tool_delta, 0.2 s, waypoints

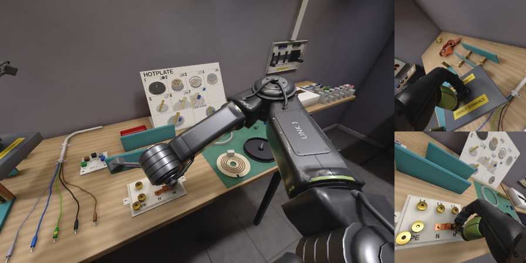R -85 428 318, -1 100 0, 2 0 100, 4, tips 15 37 124, 23 56 125, 6 57 125, -10 40 66, -22 39 60. L -542 276 316, 0 100 -1, 99 0 16, 9, tips 15 -35 124, 24 -59 125, 6 -59 125, -10 -43 56, -22 -41 51. Base. Head -32 36. Camera 1323, 0 59 81, 100 0 0

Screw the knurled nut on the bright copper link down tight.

R499499506501499556503t500500500i501503501m500501501r500500500l500500500 L500500500500500500491t502481493i498508497m499509496r500500500l500500500 B500500500 E500500
